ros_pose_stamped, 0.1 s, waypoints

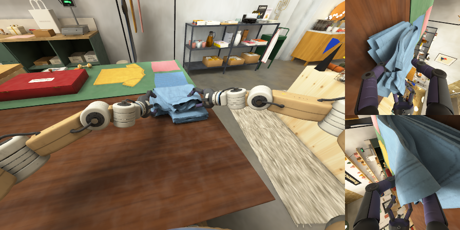R 600 -199 885, 72 55 -43, -50 -2 -86, 3, tips 0 -12 143, 0 8 143. L 588 -15 894, 79 -43 -45, 50 2 86, 39, tips 0 28 146, 0 -28 147. Base. Camera 117 -16 1249, 71 -13 -69, -18 -98 0
right_pose: {position: {x: 0.6005, y: -0.1988, z: 0.8854}, orientation: {x: -0.694, y: 0.483, z: -0.166, w: 0.508}}
right_gripper: {position: 0.0030}
right_thumb: {thumb_x: 0.0000, thumb_y: -0.0116, thumb_z: 0.1433}
right_index: {index_x: 0.0000, index_y: 0.0081, index_z: 0.1427}
left_pose: {position: {x: 0.5876, y: -0.0154, z: 0.8943}, orientation: {x: 0.668, y: 0.527, z: 0.207, w: 0.483}}
left_gripper: {position: 0.0393}
left_thumb: {thumb_x: 0.0000, thumb_y: 0.0283, thumb_z: 0.1459}
left_index: {index_x: 0.0000, index_y: -0.0276, index_z: 0.1465}
base: {forward: 0.0000, left: 0.0000, turn_left: 0.000}

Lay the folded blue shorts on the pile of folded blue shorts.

right_pose: {position: {x: 0.6012, y: -0.1991, z: 0.8858}, orientation: {x: -0.697, y: 0.482, z: -0.167, w: 0.504}}
right_gripper: {position: 0.0000}
right_thumb: {thumb_x: 0.0000, thumb_y: 0.0140, thumb_z: 0.1284}
right_index: {index_x: 0.0000, index_y: -0.0262, index_z: 0.1200}
left_pose: {position: {x: 0.5875, y: -0.0161, z: 0.8959}, orientation: {x: 0.669, y: 0.526, z: 0.210, w: 0.481}}
left_gripper: {position: 0.0439}
left_thumb: {thumb_x: 0.0000, thumb_y: 0.0309, thumb_z: 0.1460}
left_index: {index_x: 0.0000, index_y: -0.0295, index_z: 0.1465}
base: {forward: 0.0003, left: -0.0004, turn_left: 0.000}
